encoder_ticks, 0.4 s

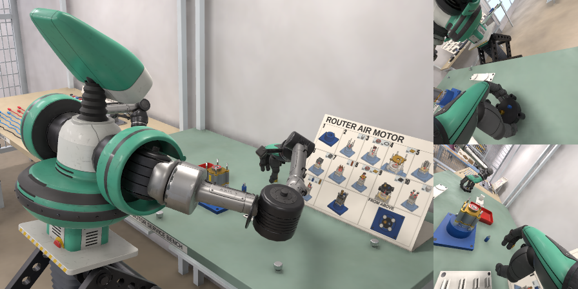R joints 73 58 -62 97 109 -49 -39, 559 -137 120, 14 30 -94, 42 85 33, 39, tips 15 20 124, 24 74 125, 6 74 125, -10 41 66, -21 39 60. L joints 76 66 -72 71 110 -109 -130, 431 421 17, 1 0 -100, 74 67 0, 53, tips 15 -11 125, 24 -80 125, 6 -80 125, -9 -40 66, -22 -39 59. Torso joints 228. Base. Camera -512 -1039 722, 64 68 -34, 73 -68 1
2880,2705,1341,3152,3293,1486,1608,39,15,20,124,24,74,125,6,74,125,-10,41,66,-21,39,60,2913,2794,1224,2855,3301,806,568,53,15,-11,125,24,-80,125,6,-80,125,-9,-40,66,-22,-39,59,228,0,0,2048

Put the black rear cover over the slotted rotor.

2880,2706,1341,3153,3293,1486,1608,39,15,20,124,24,74,125,6,74,125,-10,41,66,-21,39,60,2922,2798,1231,2861,3304,793,578,35,16,-34,122,23,-66,124,6,-69,123,-9,-40,61,-20,-39,56,228,0,0,2048
